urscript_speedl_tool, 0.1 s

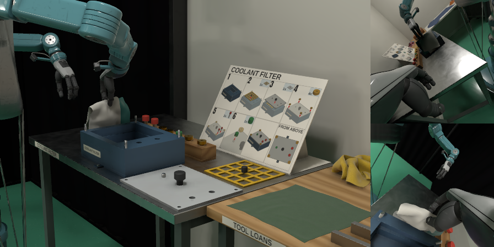R -252 347 1693, -3 100 7, -44 -7 90, 3, tips 13 42 122, 21 58 125, 4 61 125. L -470 388 2035, 0 100 0, -74 0 68, 50, tips 15 -14 124, 22 -79 125, 4 -79 125. Base. Camera 511, 0 24 97, 100 0 0

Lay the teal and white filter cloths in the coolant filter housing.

speedl(in_tool([-0.021, -0.093, 0.022, -0.13, -0.02, -0.01]), a=5) # right
rq_move(255) # right
set_thumb([0.000, 0.000, 0.000]) # right
set_index([0.000, 0.000, 0.000]) # right
set_middle([0.000, 0.000, 0.000]) # right
speedl(in_tool([0.000, 0.000, 0.000, 0.00, 0.00, 0.00]), a=5) # left
rq_move(122) # left
set_thumb([0.000, 0.000, 0.000]) # left
set_index([0.000, 0.000, 0.000]) # left
set_middle([0.000, 0.000, 0.000]) # left
set_base([0.000, 0.000, 0.00])
